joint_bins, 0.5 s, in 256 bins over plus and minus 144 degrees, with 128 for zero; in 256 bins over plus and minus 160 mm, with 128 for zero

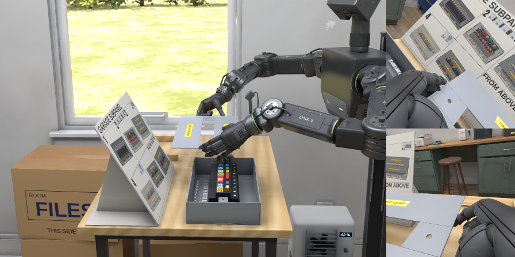R joints 76 62 -84 120 47 -38 104, 541 -122 123, 14 73 -67, 98 -21 -1, 53, tips 14 -6 102, 13 82 106, 5 36 62, -9 34 56, -18 32 50. L joints 57 65 -60 118 42 -46 138, 581 194 152, 48 -80 -37, -72 -59 36, 81, tips 13 11 103, 20 -103 98, 5 -90 107, -11 -96 100, -33 -94 81. Torso joints 650. Base. Camera 861 1698 619, -14 -95 -27, -99 15 -1

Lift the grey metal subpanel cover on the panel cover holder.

130 138 124 122 151 137 102 170 128 128 128 128 128 128 128 128 128 128 128 128 128 128 128 128 114 126 128 117 119 134 255 128 128 128 128 128 128 129 126 125 128 128 128 128 128 128 128 128 128 128
